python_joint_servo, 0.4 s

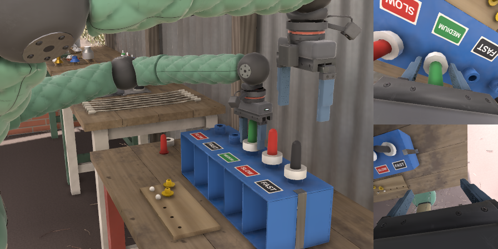R joints -23 133 32 96 128 -88 26, 721 -439 399, 0 0 -100, 0 -100 0, 110. L joints 98 20 -87 83 96 -96 -105, 849 -42 187, 0 0 -100, -19 98 0, 64. Torso joints 478. Base. Camera 237 -1101 611, 35 89 -29, 93 -37 -2
right.servo_j([-0.396, 2.314, 0.564, 1.674, 2.242, -1.537, 0.450])
right.gripper.move(0.110)
left.servo_j([1.710, 0.344, -1.517, 1.447, 1.684, -1.680, -1.838])
left.gripper.move(0.064)
torso.move(0.478)
base.move(0.000, 0.000, 0.000)

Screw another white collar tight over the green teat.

right.servo_j([-0.395, 2.314, 0.564, 1.673, 2.243, -1.538, 0.450])
left.servo_j([1.736, 0.344, -1.554, 1.445, 1.712, -1.656, -0.935])
torso.move(0.477)
